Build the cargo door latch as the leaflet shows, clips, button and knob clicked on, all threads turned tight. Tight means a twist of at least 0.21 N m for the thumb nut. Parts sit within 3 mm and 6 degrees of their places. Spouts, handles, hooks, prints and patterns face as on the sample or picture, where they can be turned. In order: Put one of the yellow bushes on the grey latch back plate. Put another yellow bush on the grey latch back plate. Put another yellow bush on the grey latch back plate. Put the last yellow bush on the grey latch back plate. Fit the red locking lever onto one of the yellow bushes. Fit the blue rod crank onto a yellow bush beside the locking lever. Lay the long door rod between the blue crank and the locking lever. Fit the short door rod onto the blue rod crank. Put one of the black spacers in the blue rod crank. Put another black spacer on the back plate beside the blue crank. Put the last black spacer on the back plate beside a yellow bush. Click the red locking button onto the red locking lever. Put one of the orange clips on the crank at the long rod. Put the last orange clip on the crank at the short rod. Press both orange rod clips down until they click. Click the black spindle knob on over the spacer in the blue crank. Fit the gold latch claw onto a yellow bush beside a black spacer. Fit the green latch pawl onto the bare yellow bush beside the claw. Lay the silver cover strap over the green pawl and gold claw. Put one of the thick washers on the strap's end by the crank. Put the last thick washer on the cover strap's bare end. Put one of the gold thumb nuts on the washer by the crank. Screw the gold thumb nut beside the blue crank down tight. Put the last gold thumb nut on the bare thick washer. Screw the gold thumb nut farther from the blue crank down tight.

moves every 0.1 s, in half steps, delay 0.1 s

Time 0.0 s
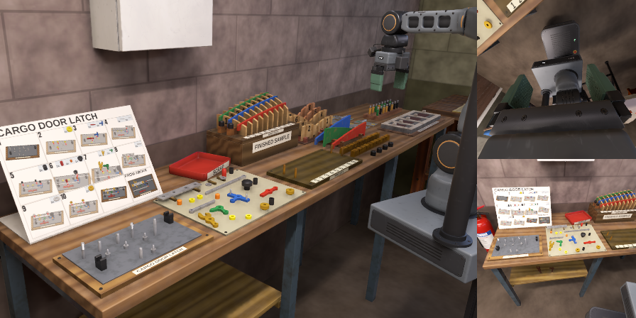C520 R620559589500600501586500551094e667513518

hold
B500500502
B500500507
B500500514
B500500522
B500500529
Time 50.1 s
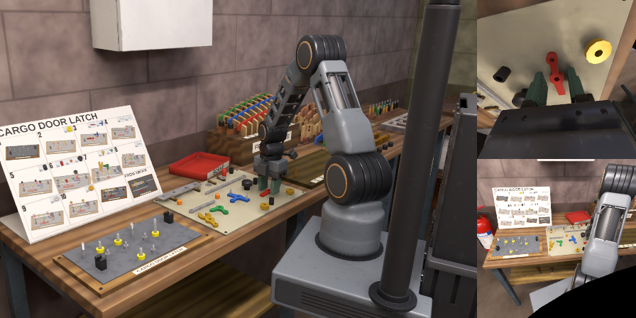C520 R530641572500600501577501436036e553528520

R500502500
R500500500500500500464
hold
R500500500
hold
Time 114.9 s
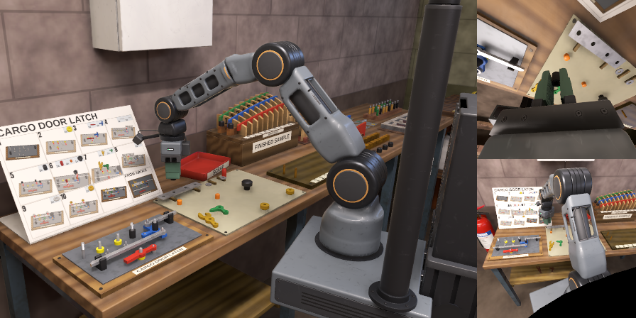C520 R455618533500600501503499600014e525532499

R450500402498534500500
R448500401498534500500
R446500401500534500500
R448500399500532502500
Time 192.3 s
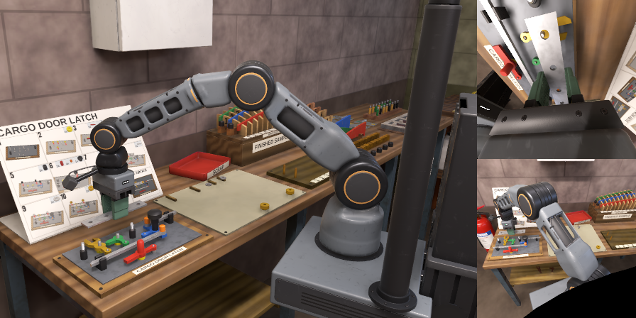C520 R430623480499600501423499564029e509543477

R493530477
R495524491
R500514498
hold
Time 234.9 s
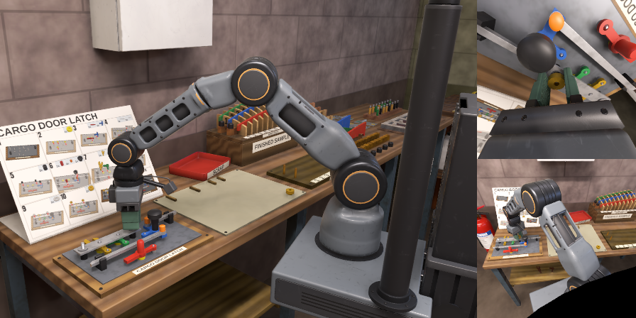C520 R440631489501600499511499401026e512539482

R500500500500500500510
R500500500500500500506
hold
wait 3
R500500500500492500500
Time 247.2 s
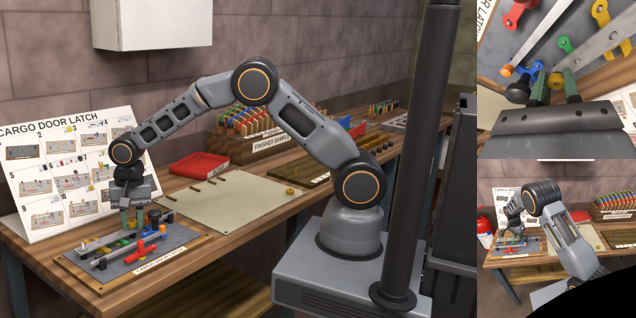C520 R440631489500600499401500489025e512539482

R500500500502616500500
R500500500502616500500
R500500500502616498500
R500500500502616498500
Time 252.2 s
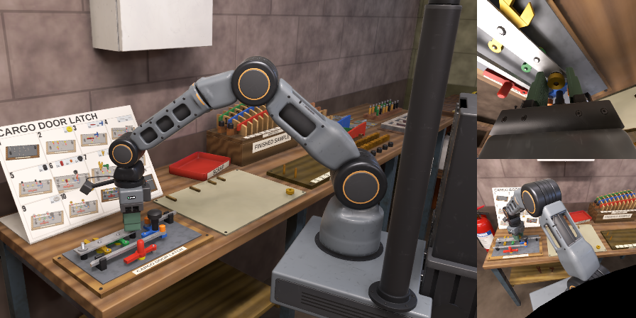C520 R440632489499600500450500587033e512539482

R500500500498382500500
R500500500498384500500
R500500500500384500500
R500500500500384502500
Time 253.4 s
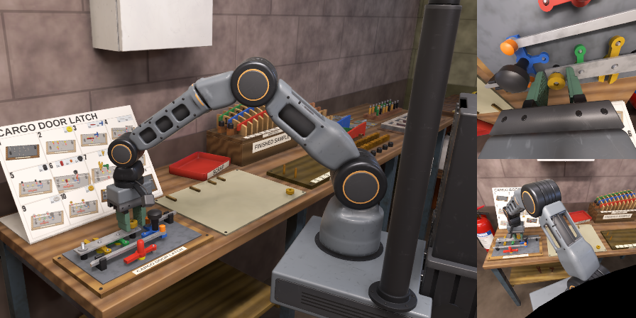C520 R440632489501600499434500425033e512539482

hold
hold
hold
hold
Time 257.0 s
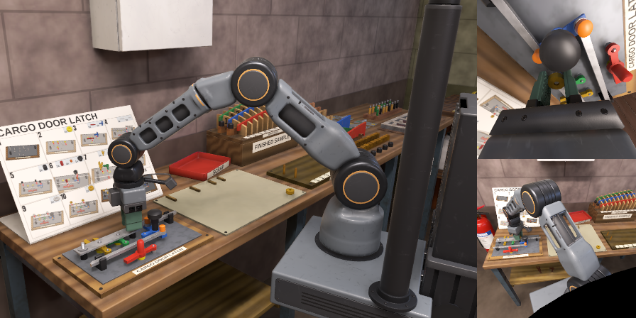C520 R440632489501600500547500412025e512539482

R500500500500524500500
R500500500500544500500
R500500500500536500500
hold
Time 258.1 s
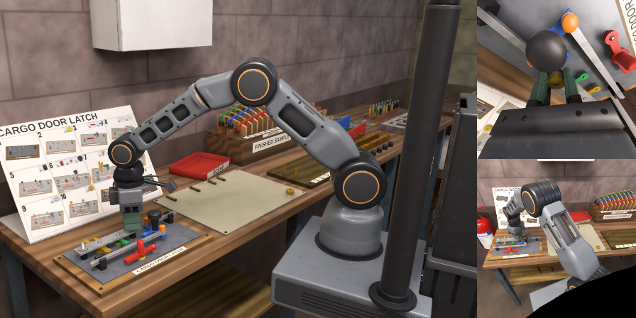C520 R440632489501600500528500404033e512539482

hold
R500496500
R500486500
R500468502
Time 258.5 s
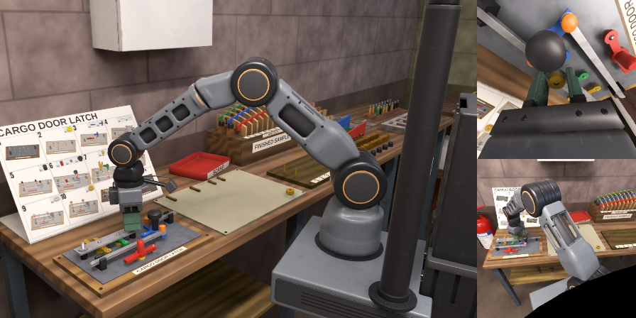C520 R440631489501600500528500404033e512539482

R502450502
R513446510500498500500
R529454522
R553468540500494498507
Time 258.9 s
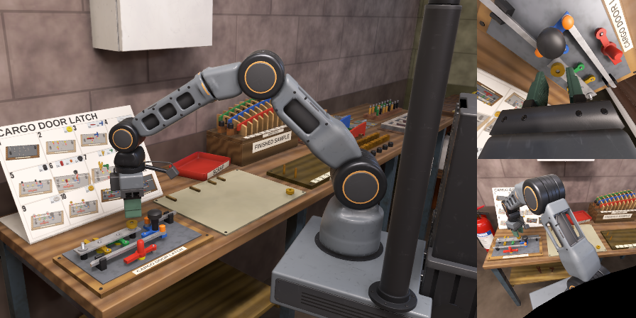C520 R442621491500600500529500404033e518533482

R573478557500492498500
R586486565500490500500
R591494570500488500500
R593500570500486500500
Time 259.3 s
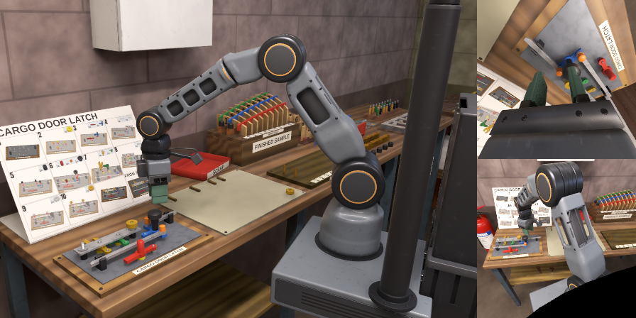C520 R459618504500600500535500406040e530525486

R593500570500486500500
R593500570500484500500
R593500572500484498500
R593500572500484498500
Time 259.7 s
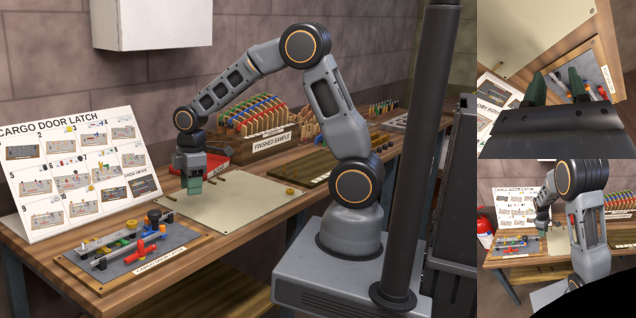C520 R479618518500600500545500411040e541519490

R593500572500482500500
R593500570500482500500
R591500570502482500500
R593500572502482498500
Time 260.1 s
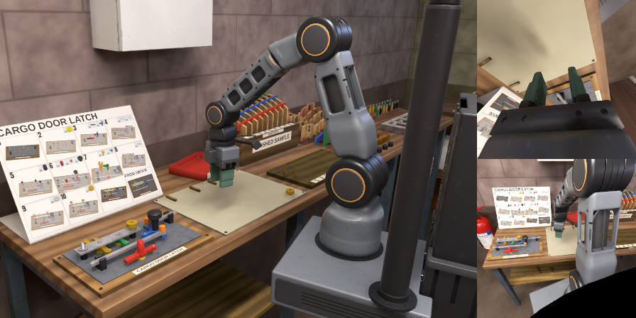C520 R498618533500600500556500417040e551516492

R593500572500482498500
R593500572500484500500
R591500572502484500500
R593500572502484498500
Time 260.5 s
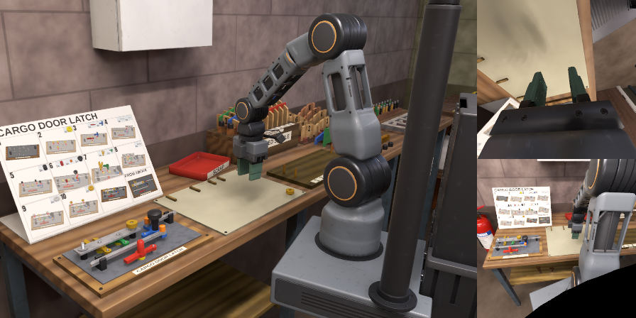C520 R518618547499600500566501425040e558515494

R592500574500484498500
R587504569500486500500
R582510564502488500500
R571522557502492498500
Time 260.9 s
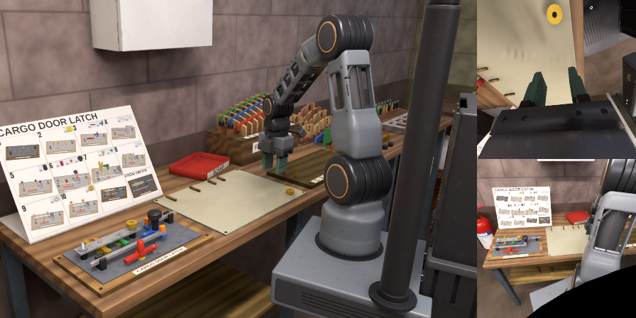C520 R536619561499600500573501432040e562516500

R558532549500492498500
R545544537
R531552525502496500500
R518550515502496500500
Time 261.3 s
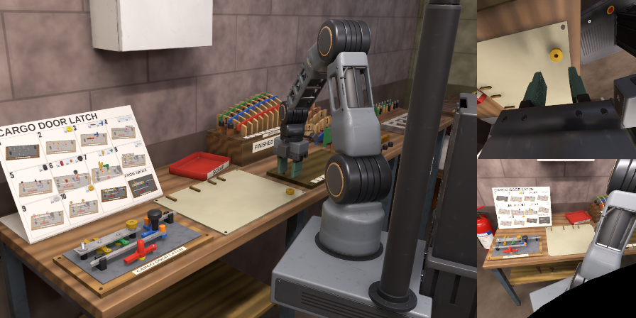C520 R546627569500600501576501435040e563520509

R507540507
R502526502
hold
hold
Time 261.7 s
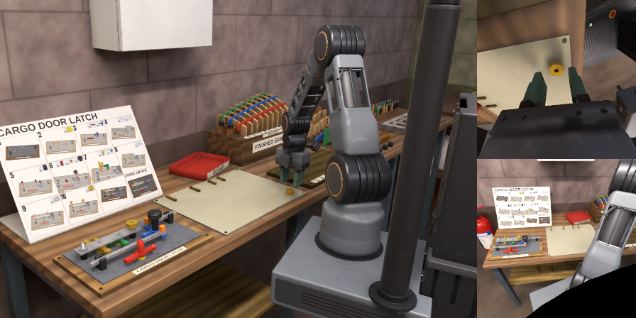C520 R547633570500600501577501436040e562522513

hold
hold
R500512500
R500524502
R500534502
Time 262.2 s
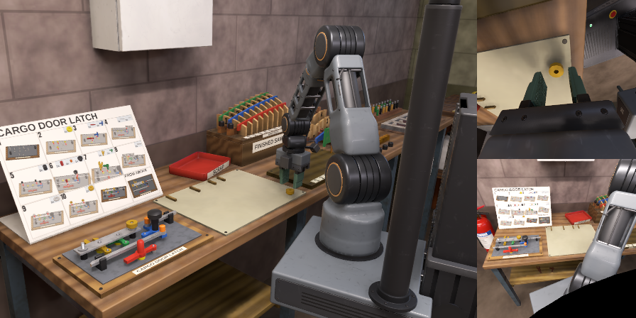C520 R547635570500600501577501436040e562523515

R500536500
R500528500
R500516500
hold
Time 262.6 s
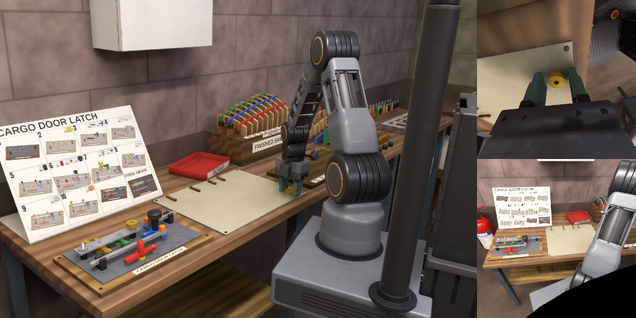C520 R547641570500600501577501436040e561525518

hold
R500500500500500500460
hold
hold
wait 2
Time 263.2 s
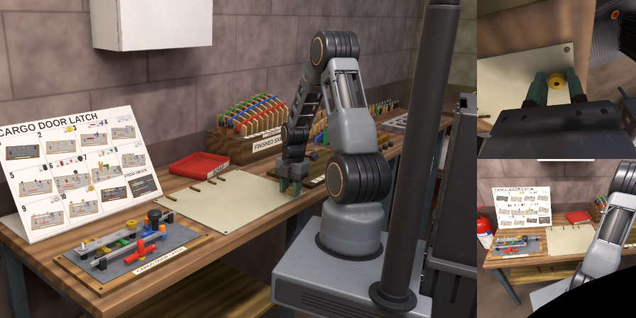C520 R547641570500600501577501436027e561525518

hold
hold
hold
R500492500
R498480498
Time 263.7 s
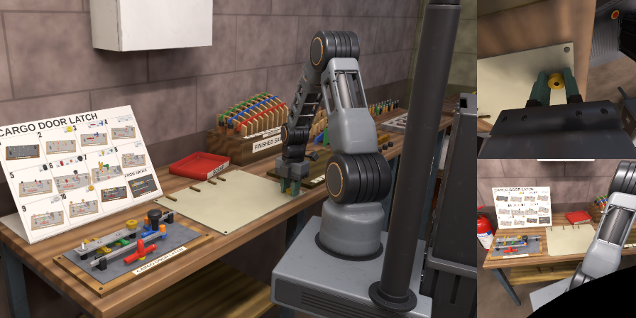C520 R547641570500600501577501436026e561525518

R497458495500494500500
R493438493500486500500
R484432488500480500500
R475434480500478500500
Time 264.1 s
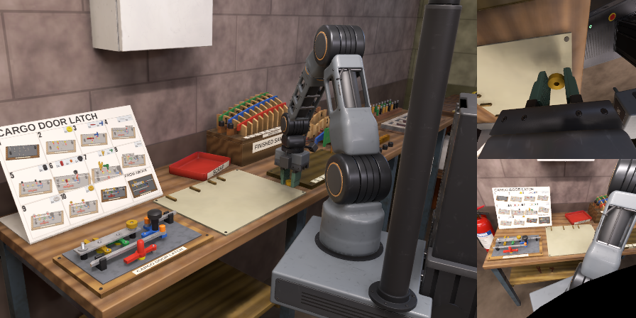C520 R545630569500600501582501443026e562520510

R462446468500474500500
R453456461498472500500
R442470451498466500500
R433482444500462500500
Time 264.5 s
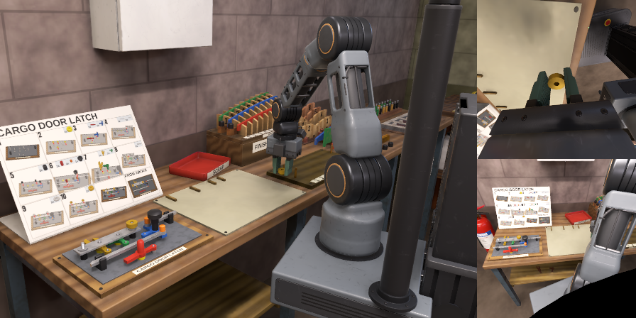C520 R536620561500600501592500461026e561516500

R424492436500456500500
R417496431500450502500
R413500429500444502500
R413500429500442502500
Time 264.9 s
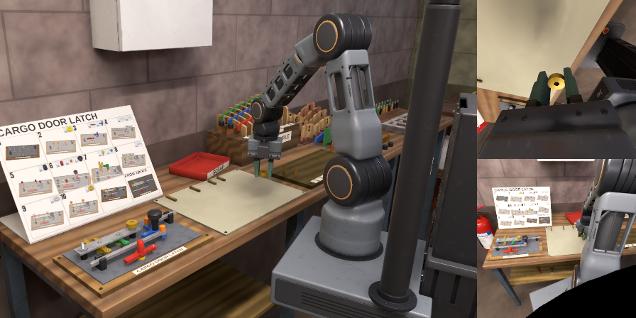C520 R519619547499600502600501496026e558515494

R415500429498442500500
R413500429498438500500
R411500428500436502500
R413500429500436502500
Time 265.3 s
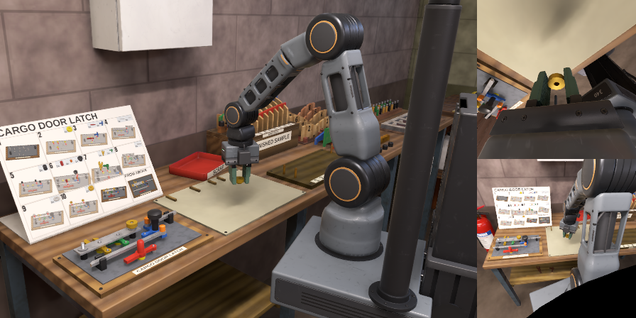C520 R501619532499600501592500539026e553515491

R415500429500436502500
R413502431500434500500
R411502428498434500500
R411502428498434500500
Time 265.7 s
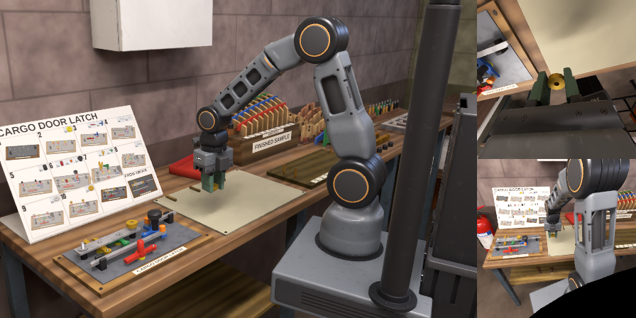C520 R483619517499600501565500576026e544518488

R413500429500434502500
R415500429500436502500
R413500429500438500500
R411502428500438500500
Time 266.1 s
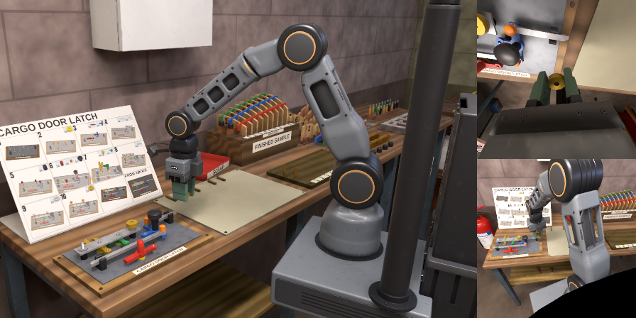C520 R465619502499600501523500597026e534522485

R413502431498440500500
R415500431498442502500
R413500431500446502500
R413502429500448500500
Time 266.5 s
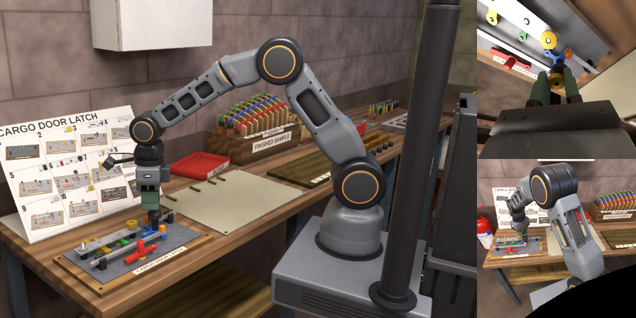C520 R447619487499600500481500598026e522529480

R413502429500452500500
R413502429500454500500
R417506431500460502500
R419514434500464502500
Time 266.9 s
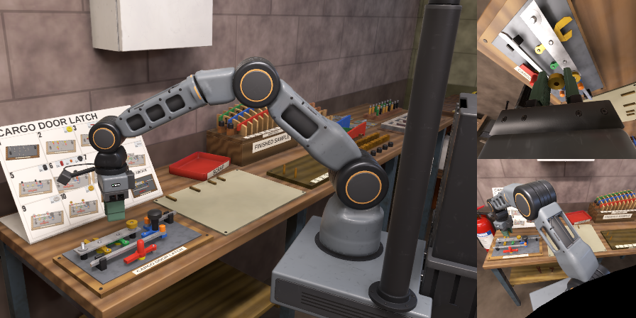C520 R429619472500600500450500587026e509542474

R433524446500472502500
R449532458500480500500
R471534478500490500500
R489528492
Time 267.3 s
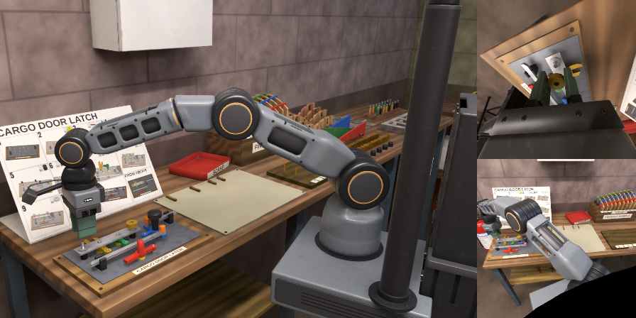C520 R418625463500600500437500578026e500557470

R498514500
hold
hold
hold
hold
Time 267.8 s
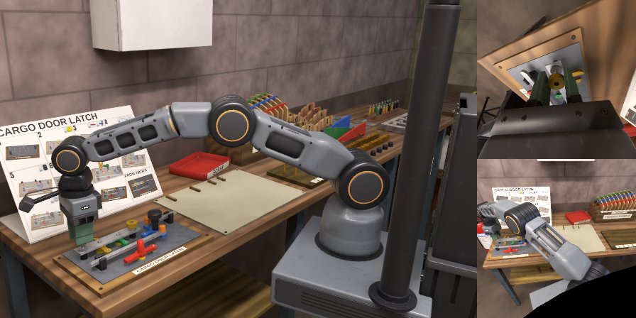C520 R418627463499600500437499578026e500558470

hold
R502504500
R502508500
R500510500
R500512500
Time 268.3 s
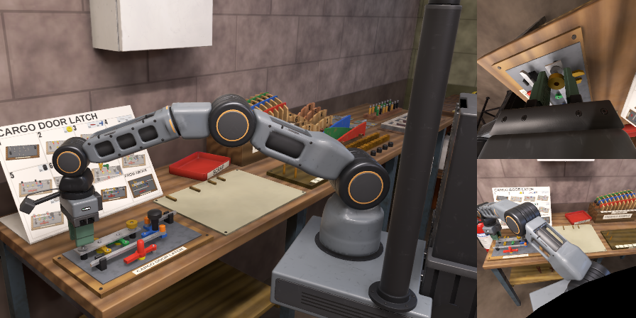C520 R418628463500600500437499578026e500558470

R500512500
R500512500
hold
hold
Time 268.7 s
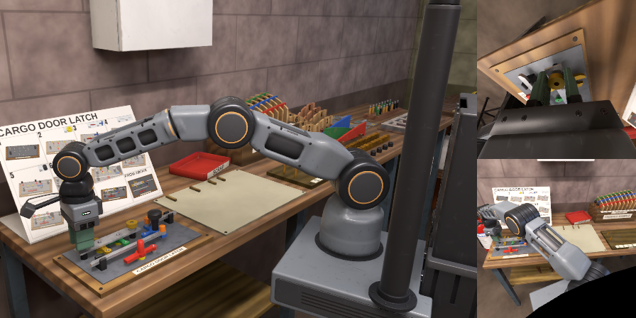C520 R418631463500600500437500578026e500559470

R500502502
hold
R500502502500506500500
R500502502500542500500
R500502502500582500500
R500502500500606500500
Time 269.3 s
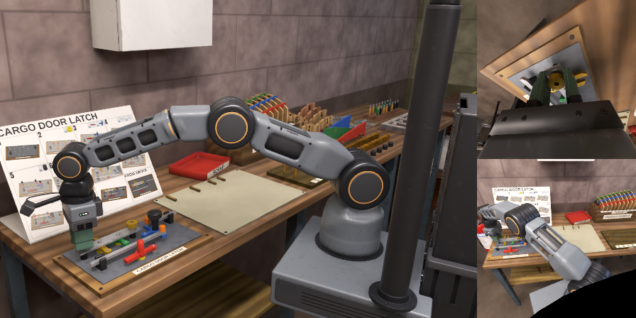C520 R418631463500600500462500593026e500559470

R500502500500610500500
R500502500502610500500
R500502500502608500500
R500502500502610500500
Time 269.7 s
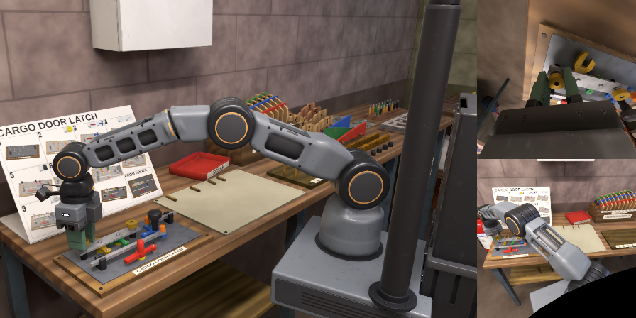C520 R418631463500600500539500592026e500559470

R500502500502610500500
R500502500502610500500
R500502500500608500500
R500502500500608498500
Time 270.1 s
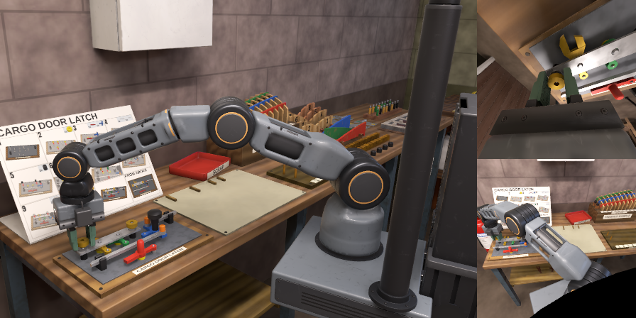C520 R418631463500600501593500538026e500559470

R500502500500608498500
R500502500500608500500
R500502500500612500500
R500502500500608498500
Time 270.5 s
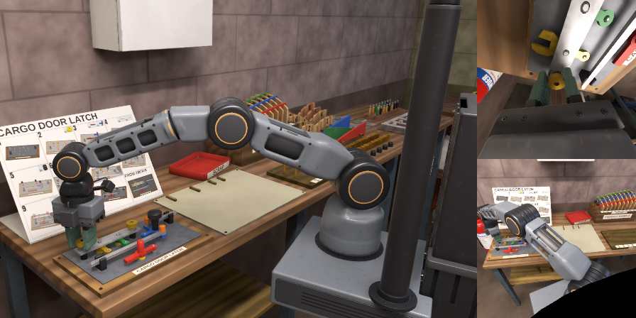C520 R418631463500600500592500461026e499559470

R498502500500608498500
R498502500502610500500
R498502500502602500500
R498502500500564500500
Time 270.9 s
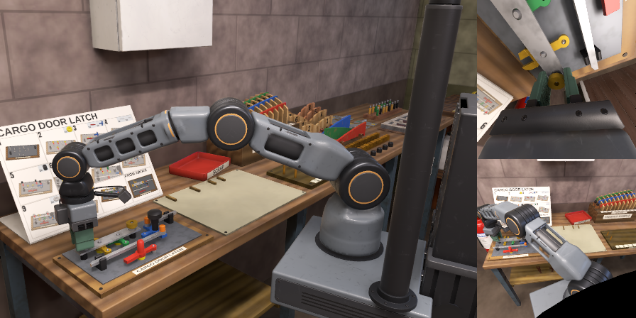C520 R418631463501600500540499408026e499560470

R498502500500526500500
hold
hold
R498502500500500500510
R498502500500500500507
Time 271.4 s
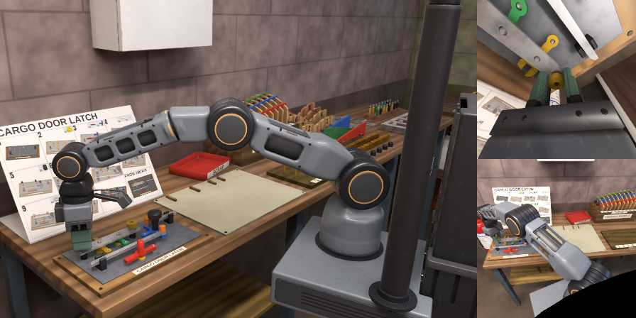C520 R418631463501600500529499404026e499560470

hold
hold
R500500500500490500500
R500498500500452500500
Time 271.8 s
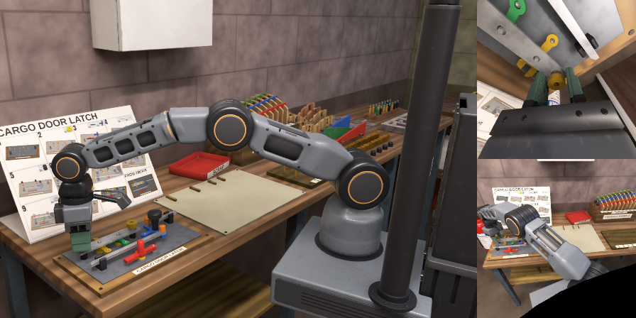C520 R418631463501600500531499405033e499560470

R500498500500412500500
R500498500500388502500
R500498500498384502500
R500500500498384500500
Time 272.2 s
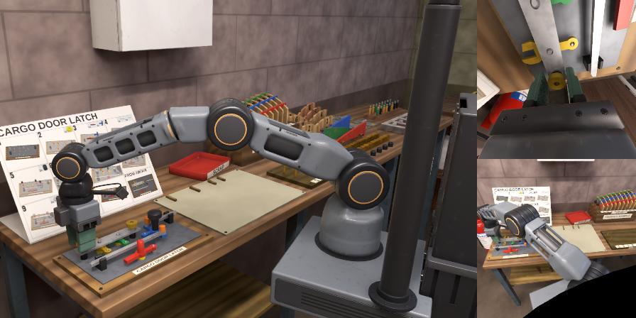C520 R418631463500600500586500448033e499560470

R500502502500384500500
R500500502500384500500
R500498500500384500500
R500500500500384500500
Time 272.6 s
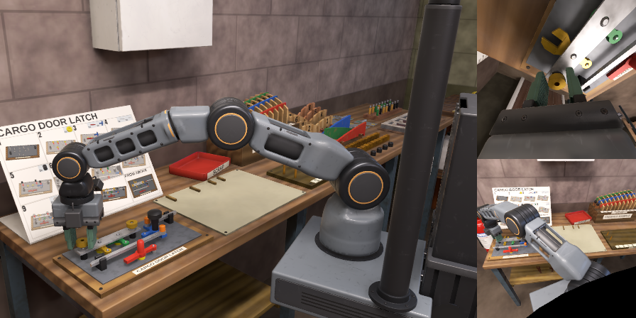C520 R418631463500600501596500529033e499560470

R500500500498384500500
R500500500498384500500
R500500500500382500500
R500500500500384500500
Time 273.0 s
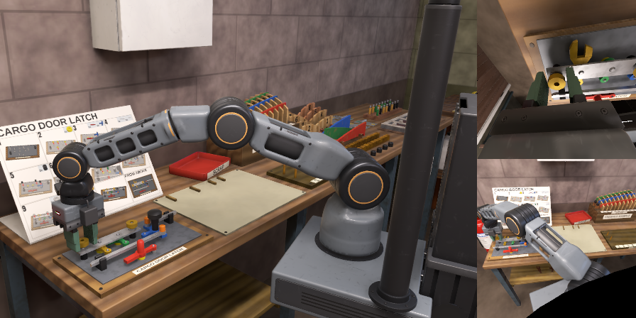C520 R418631463499600501542500591033e500559470

R500498500500384500500
R500500500500384500500
R500500500500384500500
R500500500498384500500
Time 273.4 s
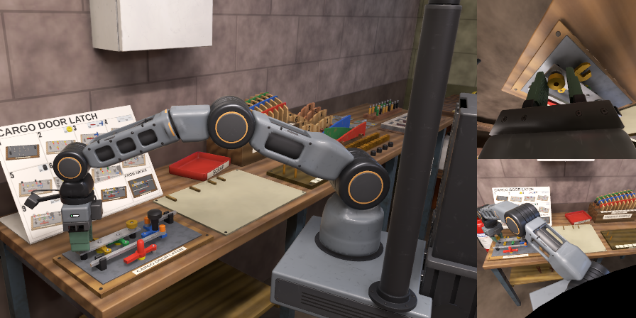C520 R418631463499600500462499592033e500559470

R500498500498384500500
R502500500500384500500
R500500500500382500500
R500500500500384500500
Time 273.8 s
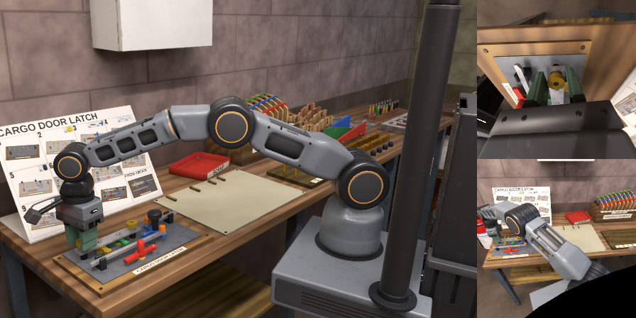C520 R418631463499600500406500533033e500559470

R500500500498382500500
R500500500498382500500
R500500502500382500500
R500500502500384502500
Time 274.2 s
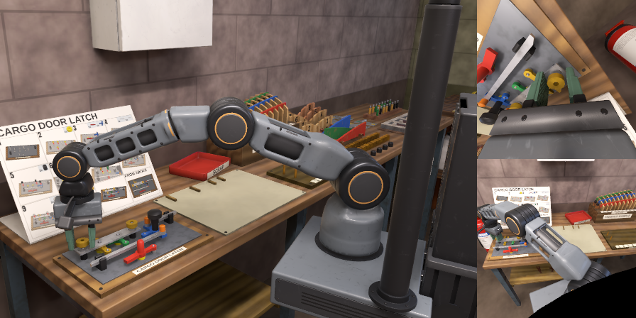C520 R418631463500600499412500452033e499560470

R502498500500392500500
R500498500500430500500
R500500500500474500500
hold
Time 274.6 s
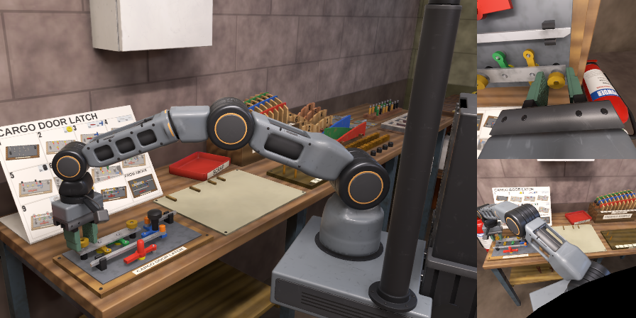C520 R418631463500600500448500415033e499560470

R500500500500500500467
R500500500
hold
hold
hold
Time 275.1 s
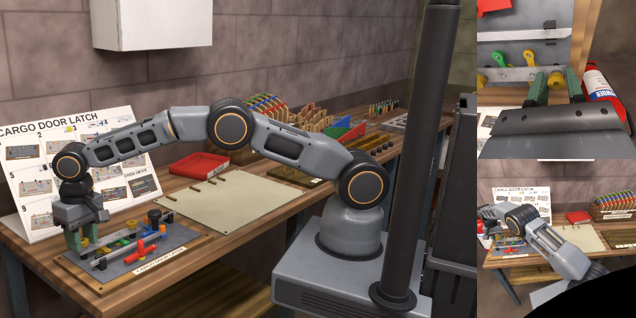C520 R418631463500600500448500415027e499559470

hold
R500500500500508500500
R500500500500546500500
R500500500500590500500
